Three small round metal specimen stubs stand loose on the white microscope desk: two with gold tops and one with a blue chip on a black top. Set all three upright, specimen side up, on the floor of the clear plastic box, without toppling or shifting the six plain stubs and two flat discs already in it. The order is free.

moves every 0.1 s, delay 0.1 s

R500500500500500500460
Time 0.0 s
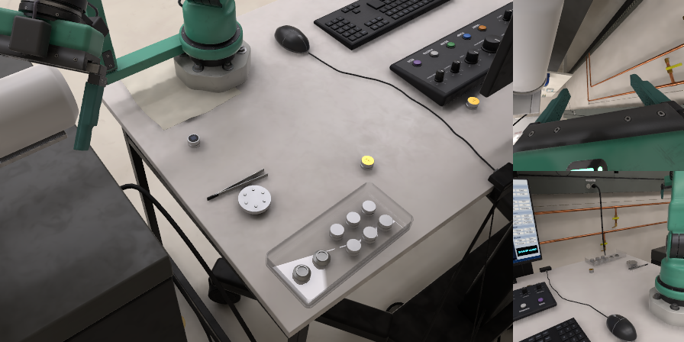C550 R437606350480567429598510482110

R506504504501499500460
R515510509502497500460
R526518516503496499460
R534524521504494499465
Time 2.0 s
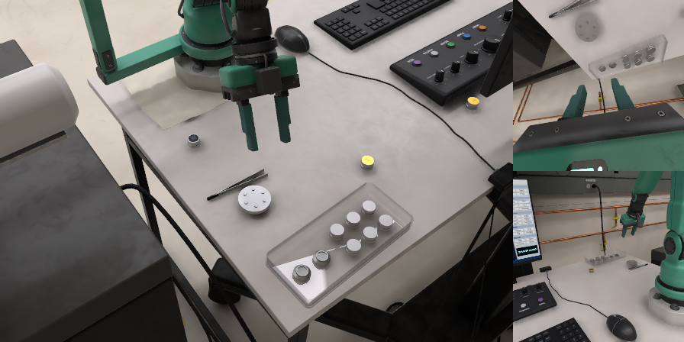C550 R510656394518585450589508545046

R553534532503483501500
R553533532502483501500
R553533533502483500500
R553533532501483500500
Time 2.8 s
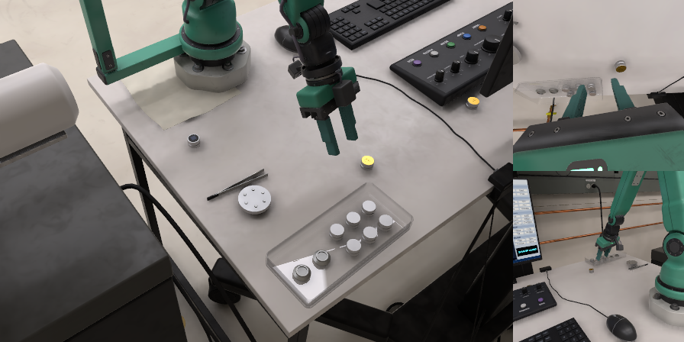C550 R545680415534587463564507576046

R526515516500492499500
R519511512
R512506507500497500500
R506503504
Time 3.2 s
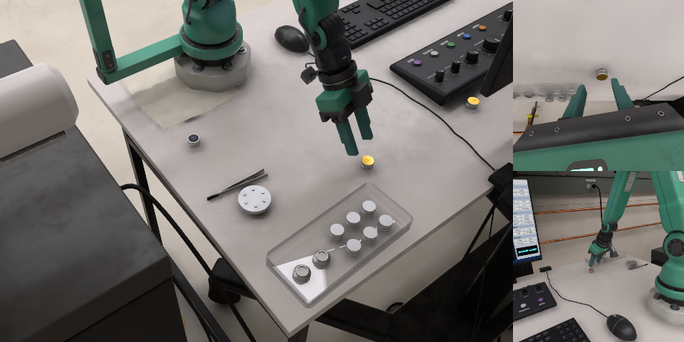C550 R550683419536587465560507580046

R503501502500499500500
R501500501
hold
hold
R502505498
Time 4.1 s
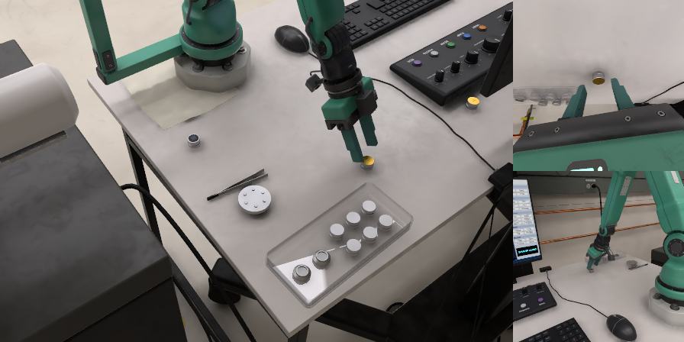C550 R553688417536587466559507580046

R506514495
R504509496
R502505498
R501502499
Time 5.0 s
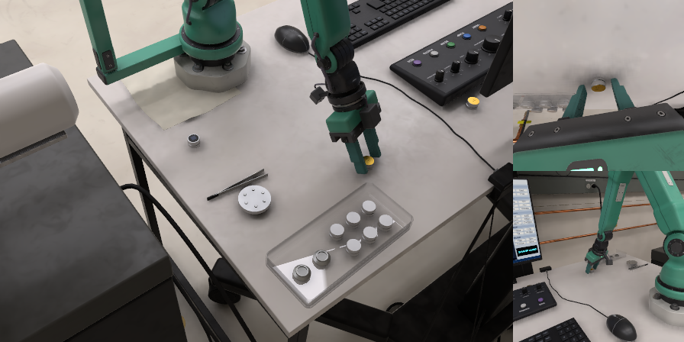C550 R555693415536587466559507580044

hold
hold
R500493499
R499481498
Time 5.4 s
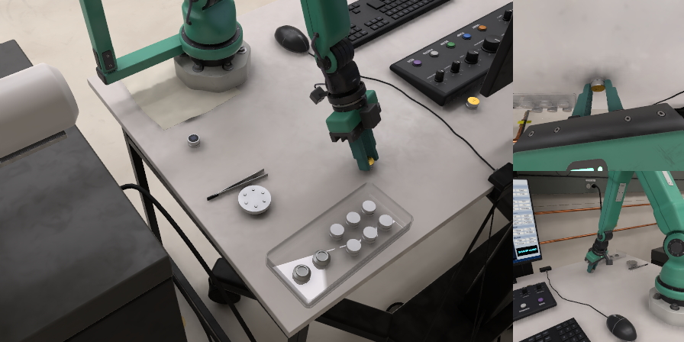C550 R555692416536587466559507580024

R495474488500503500500
R489474475500506500500
R483478460499509501500
R479481450499510501500
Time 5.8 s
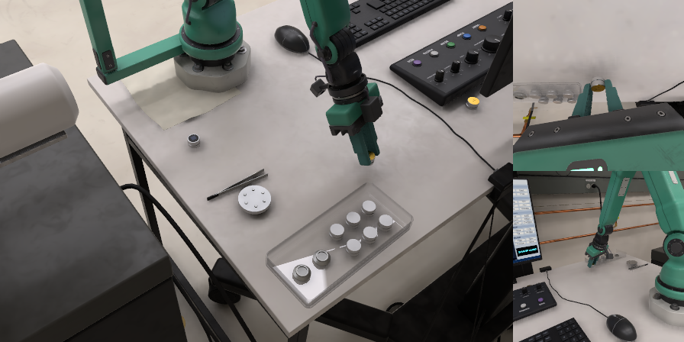C550 R553684410535587464563507578024

R476484444499511501500
R474487441499511501500
R473490440499511501500
R473492439498510501500
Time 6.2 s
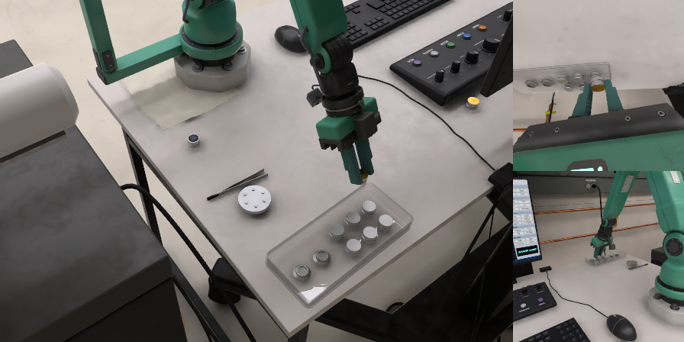C550 R545679391529587459572509569024

R473495440498509501500
R473498441499508501500
R475501445499508501500
R478502450499507501500
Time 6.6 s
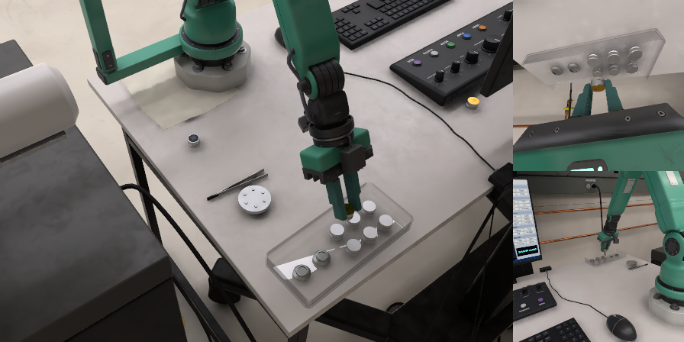C550 R536677370522586455579511560024

R481504459499505501500
R485506467499504501500
R489508478
R494510488
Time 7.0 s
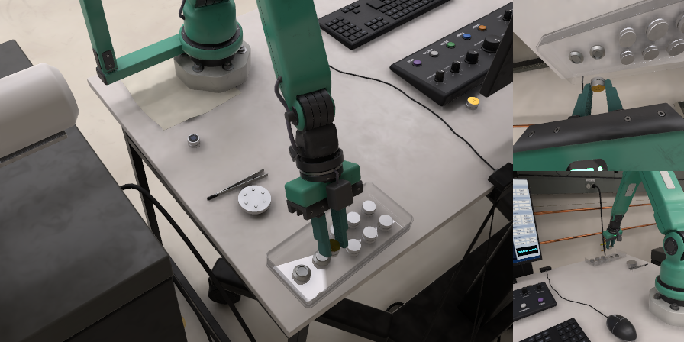C550 R529679356519586453583512555024

R498508495
hold
hold
hold
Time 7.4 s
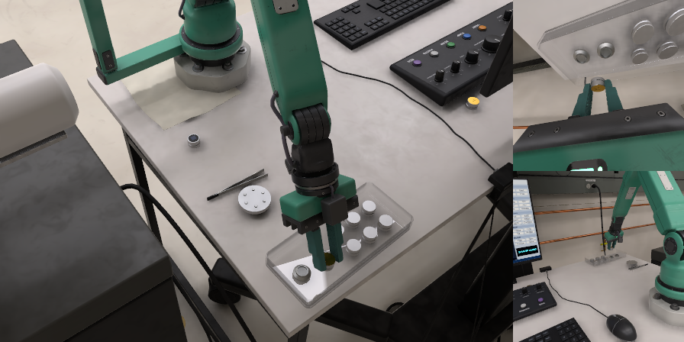C550 R529681354518586453583512555024

R500507501
R500513501
R500517501
R501517500
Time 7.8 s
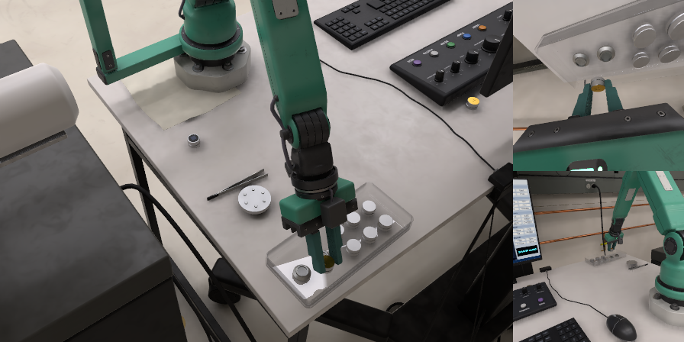C550 R529685354518586453583512555024

R500515500
R500513500
R500511500
R500509500
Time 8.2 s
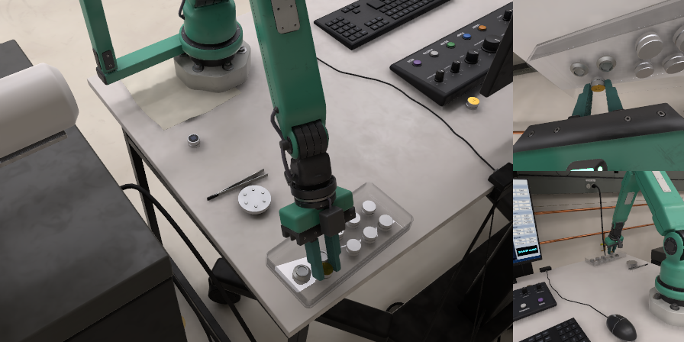C550 R529690354518586453583512555024

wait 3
R500500500500500500510
R500500500500500500507
hold
hold
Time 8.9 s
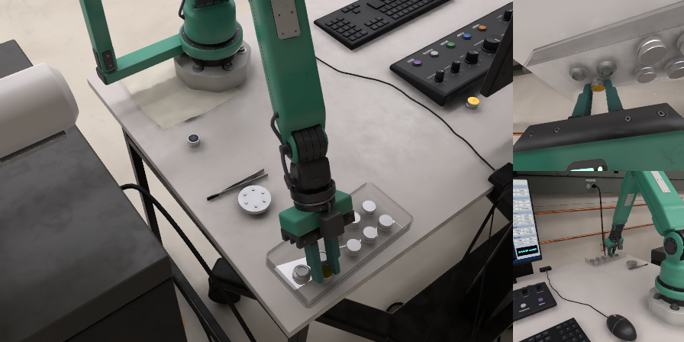C550 R529691354518586453583512555024

hold
hold
R500498500
R500487500
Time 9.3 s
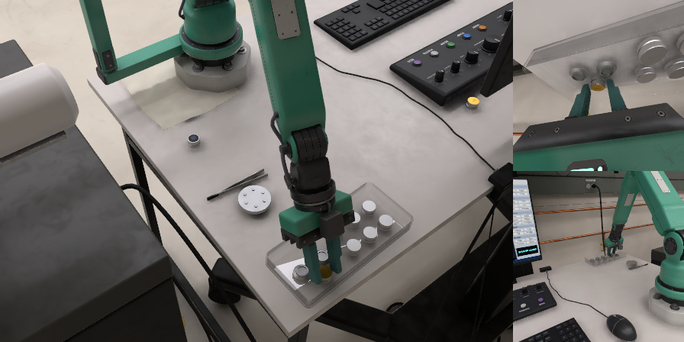C550 R529691354518586453583512555031

R499475501500499500500
R495464507500494504500
R489462515500488508500
R480474525501478514500
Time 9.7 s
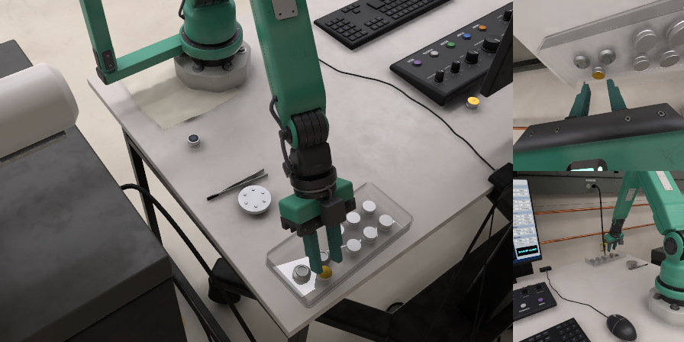C550 R527680356518587454579516560031

R473489534501470519500
R468501539502465521500
R466504541503463521500
R466506541504462520500
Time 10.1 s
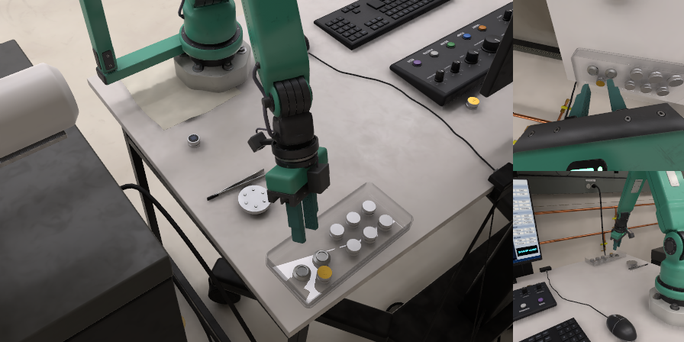C550 R517678369513591462544529585031

R466506541504462519500
R466506542505461518500
R466505543505460517500
R465505543506460516500
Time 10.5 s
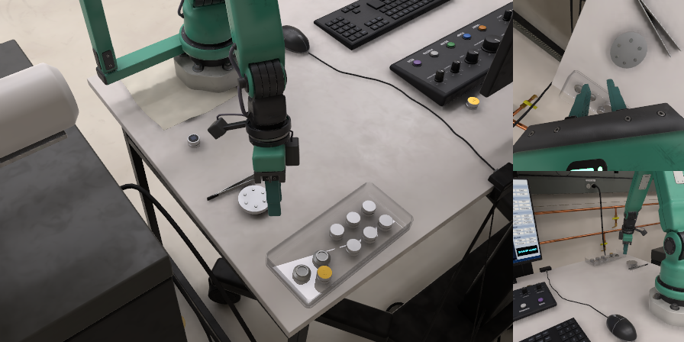C550 R505680384508596472494529596031

R465506544507460514500
R464506544508460513500
R463506545508459511500
R463505546509459510500
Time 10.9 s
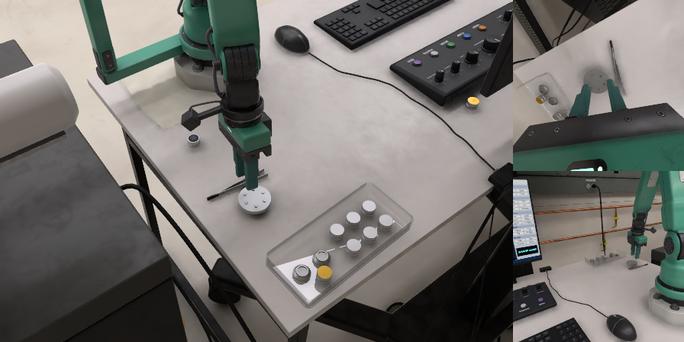C550 R493682400503598483445516582031

R463505546509459508500
R464505544510461506500
R466505542510464504500
R470504538509469502500
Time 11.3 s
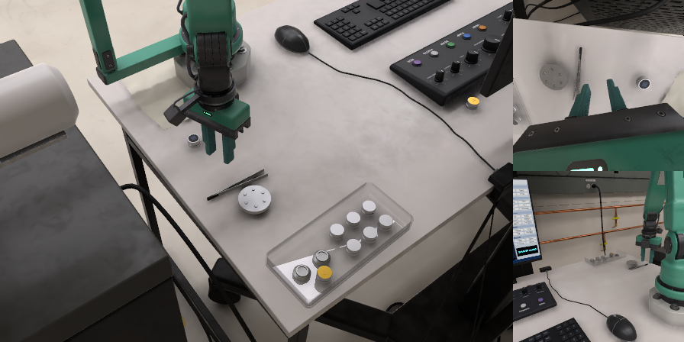C550 R480684416500600495413503548031

R473504535508473501500
R477504529507477500500
R481504525506481499500
R486504519505486499500
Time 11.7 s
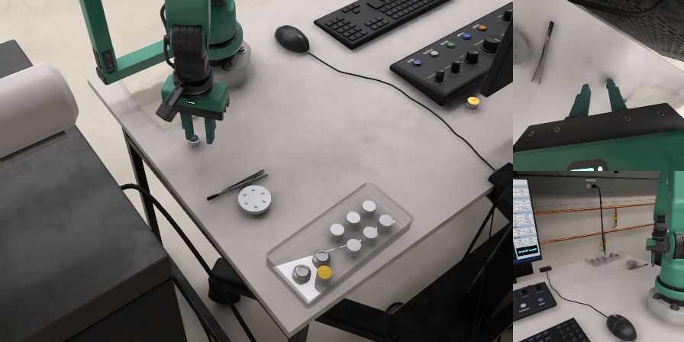C550 R472685427500600504402499520031

R491505514503490499500
R495507508
R498508503
hold
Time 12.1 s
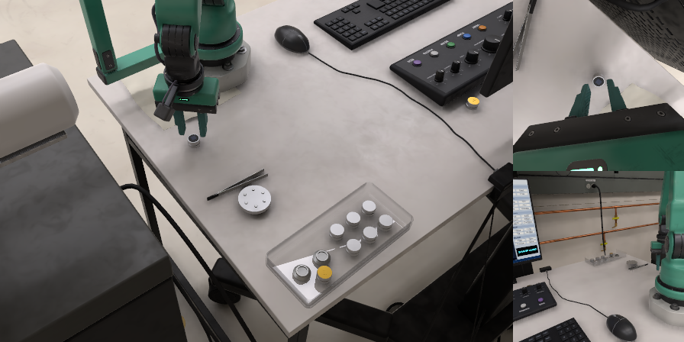C550 R469687431501600506401500512031

R500503500
hold
hold
hold
R500506500500500500503
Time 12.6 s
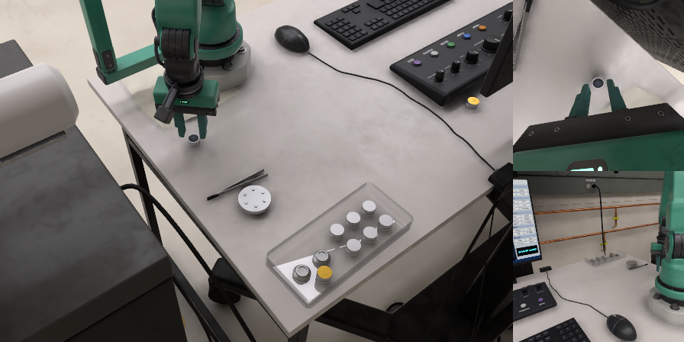C550 R469688431501600507401500512031

R500512500
R500515500
R500514500
R500509500
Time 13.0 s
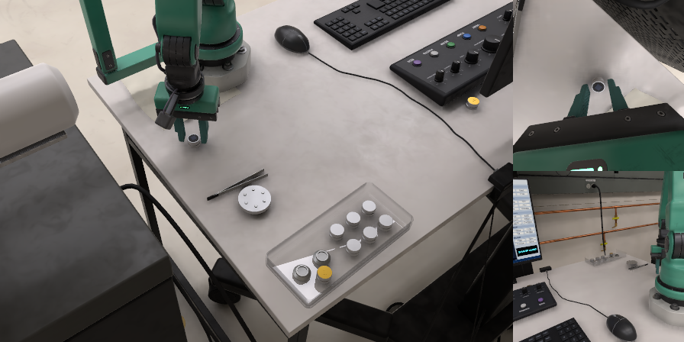C550 R469693431501600507401500512034

hold
hold
hold
R500500501500499500482
hold
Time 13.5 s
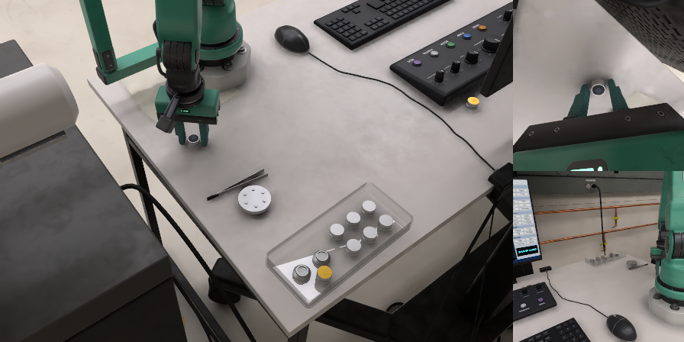C550 R469694431501600507401500511034

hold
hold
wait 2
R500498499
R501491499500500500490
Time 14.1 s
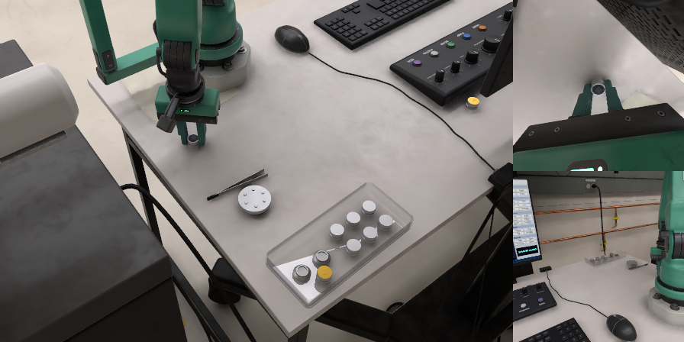C550 R469694431501600507401500511023

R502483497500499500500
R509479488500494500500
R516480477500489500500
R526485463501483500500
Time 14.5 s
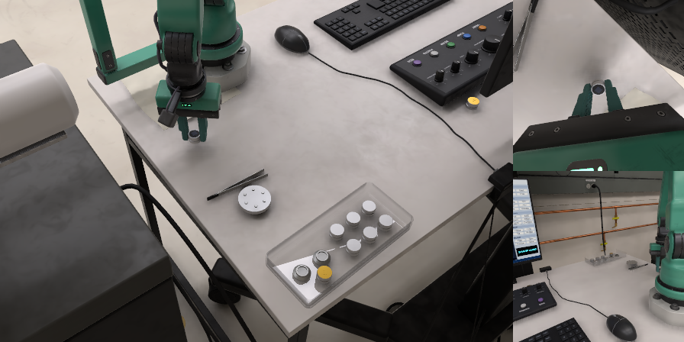C550 R472687427500600506400500505024

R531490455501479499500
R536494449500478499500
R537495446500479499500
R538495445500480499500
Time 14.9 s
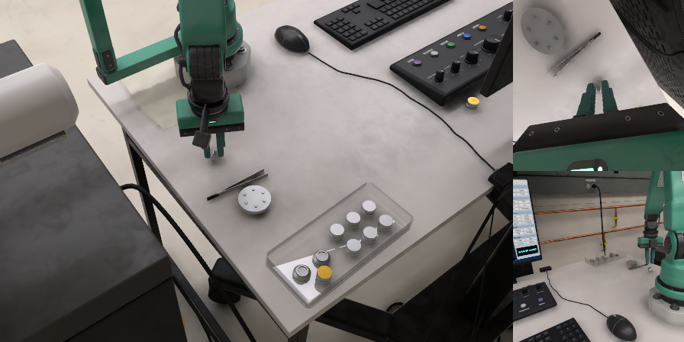C550 R484684410499600508402501480013

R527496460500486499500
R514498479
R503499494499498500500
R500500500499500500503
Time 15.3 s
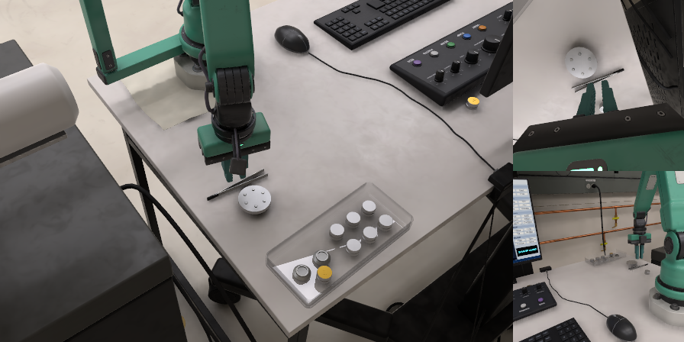C550 R491683400499600508405501467013

hold
hold
R497500510507502501529
R494499521515505503500
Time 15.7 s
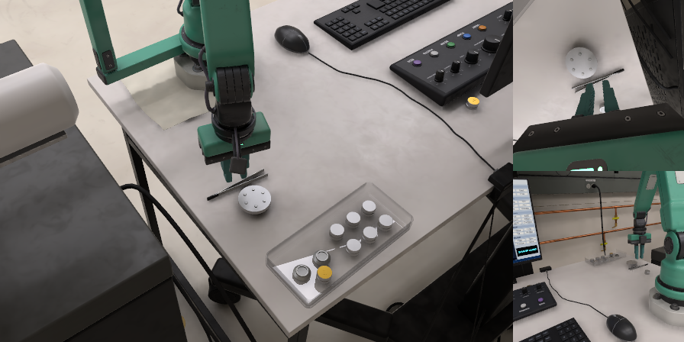C550 R491683401499600509405501468037

R492498529520507504500
R492498531521507505500
R492498531521507505500
R492498530521507506500
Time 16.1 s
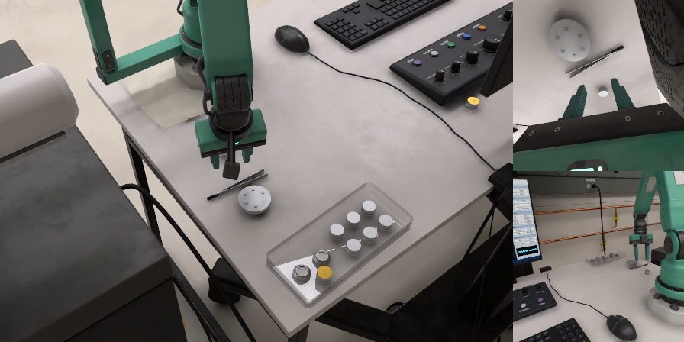C550 R488683412495594533403503477045

R492499528520506506500
R493501525519506505500
R494504522516505505500
R496508517512504504500
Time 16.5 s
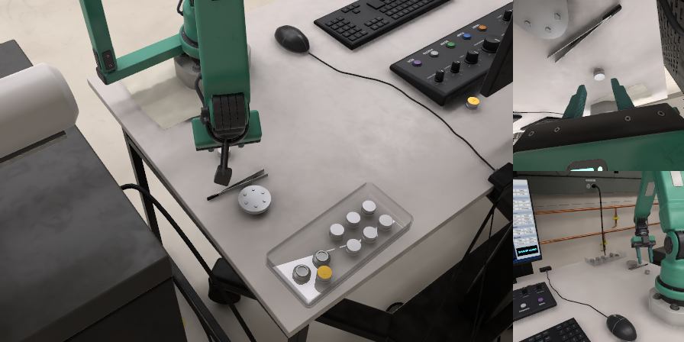C550 R485683421493584554401501485045

R497516512508502503500
R498522507505501501500
R499523503
R500520501
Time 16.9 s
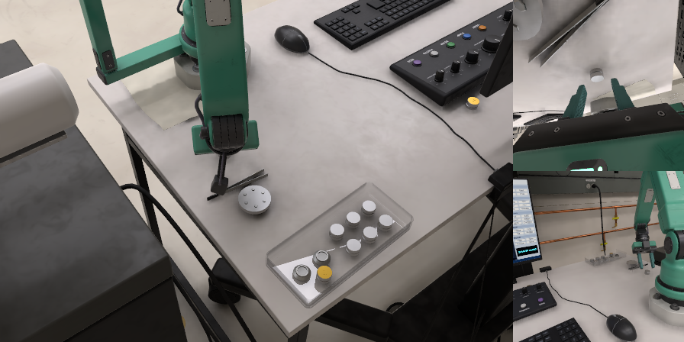C550 R484689424492579561401500487045

R500513500
hold
hold
hold
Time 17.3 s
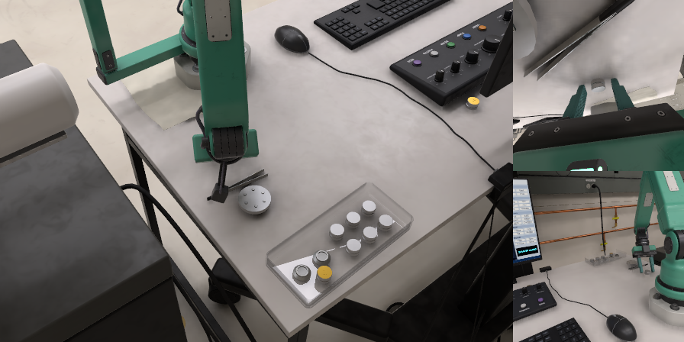C550 R484693424492579561401500487045

R500499500500500500470
hold
hold
hold
R501499500
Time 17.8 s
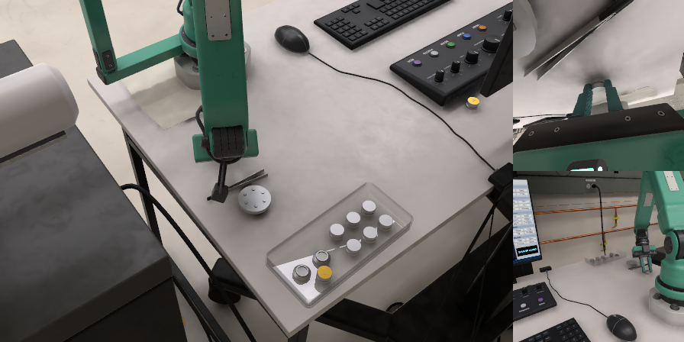C550 R484692424492579561401500487023

R503490500498499500500
R507481499495497500500
R515480498490494498500
R522487497485491497500
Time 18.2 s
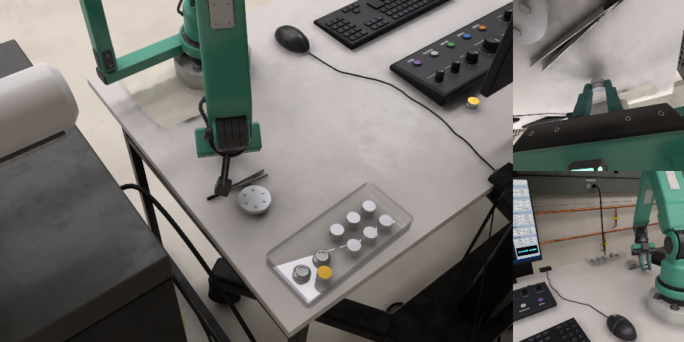C550 R487688424491582556401500484023

R527493496482489496500
R529497496481489495500
R529498495481489494500
R529498495481489493500
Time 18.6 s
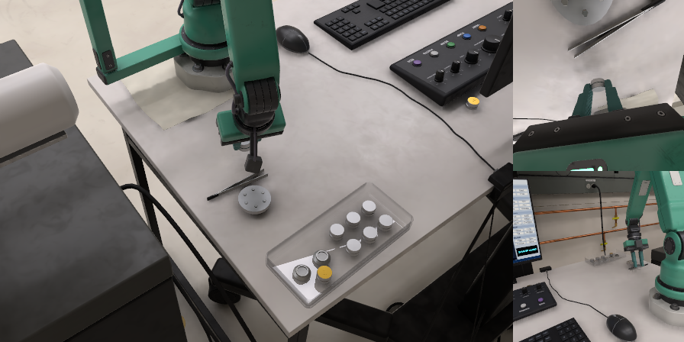C550 R497686422489593535404500470023

R529498495481489492500
R530498495481489492500
R531498495481490491500
R532498495481490491500
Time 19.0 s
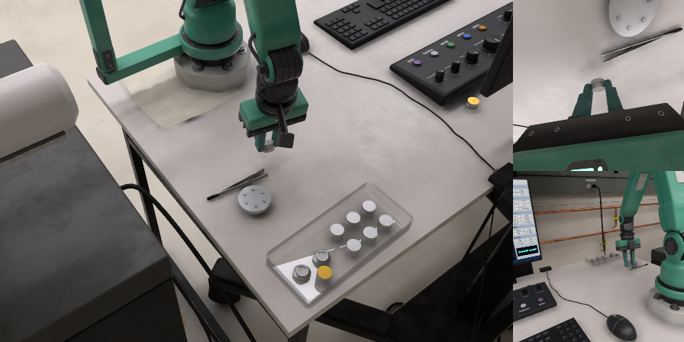C550 R508685421495599511409500458023

R532499496482490490500
R533499496482490490500
R534500496482491489500
R535500496482491488500
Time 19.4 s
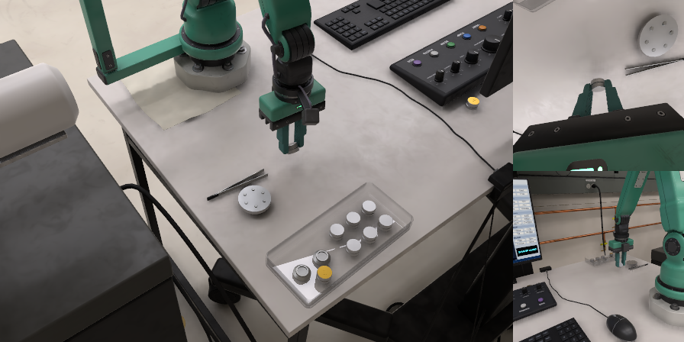C550 R520685419507599489415500447023

R536501497482491488500
R537501498483491487500
R538501499483492487500
R538501499483492486500
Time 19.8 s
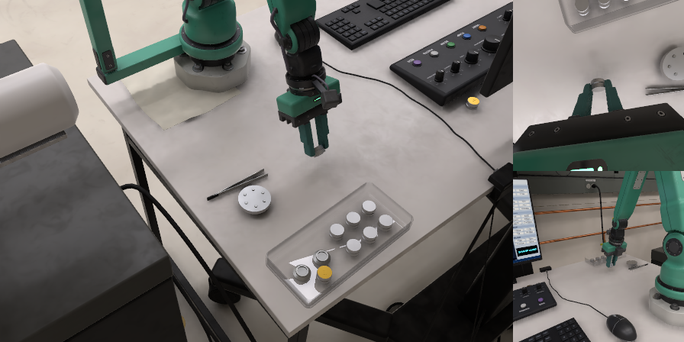C550 R533685418524592469421500438023

R538502499484492485500
R538502499484492485500
R537502499484493485500
R535502499485493485500
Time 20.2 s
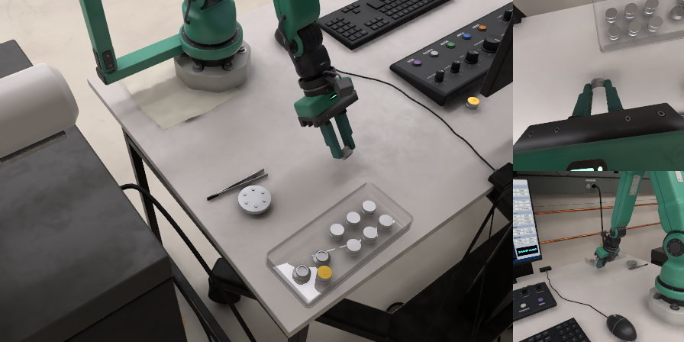C550 R546686417543579455427500431023

R530503500487494487500
R526504500490495489500
R520506500492497491500
R515509500494498493500
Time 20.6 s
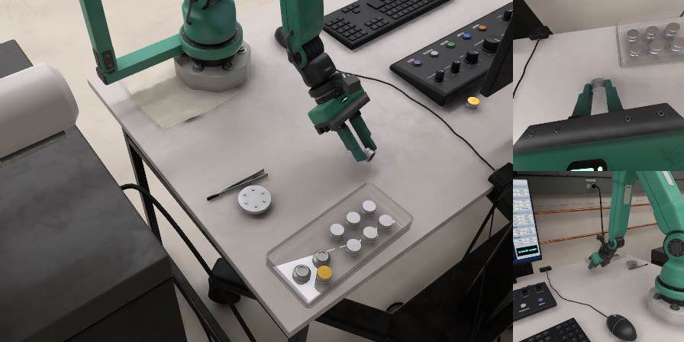C550 R555688417556565448432500427023

R508512500
R503513500
R501510500
hold
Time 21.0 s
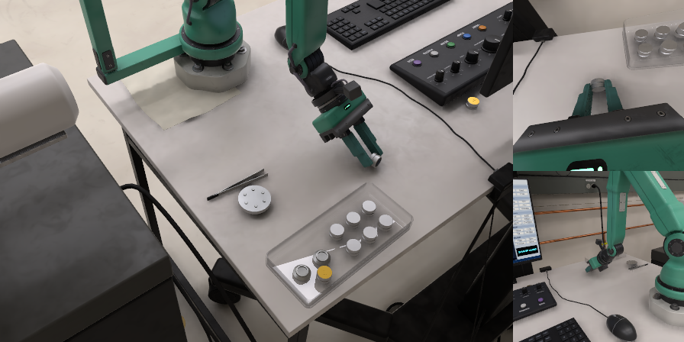C550 R557692416558561447433500426023

hold
hold
R499500500500500500510
hold
hold
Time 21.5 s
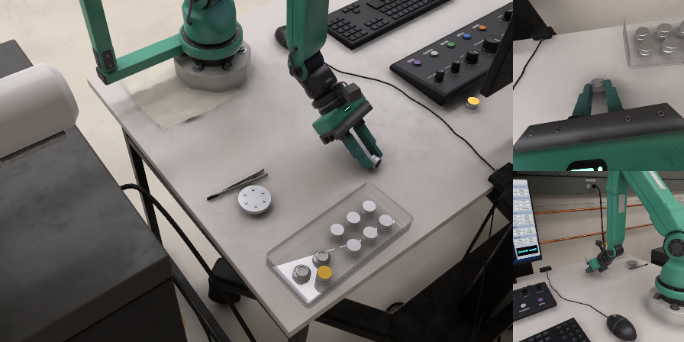C550 R557692416558561447433500426033

R500500500
R501500500501500501500
R502501499505500506500
R503501498510500512500
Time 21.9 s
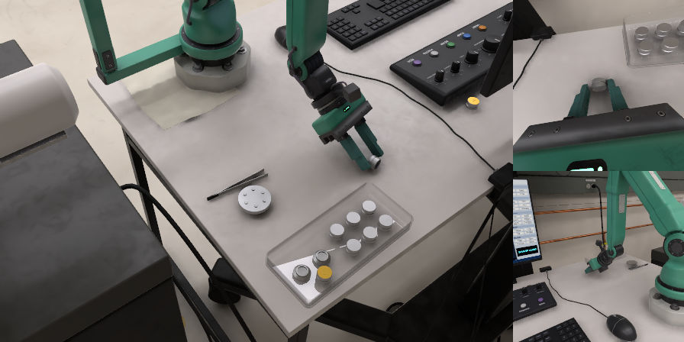C550 R557692417558562447433500426033

R503500497514500516500
R502500498516500518500
R502500499516500518500
R501501500516500518500
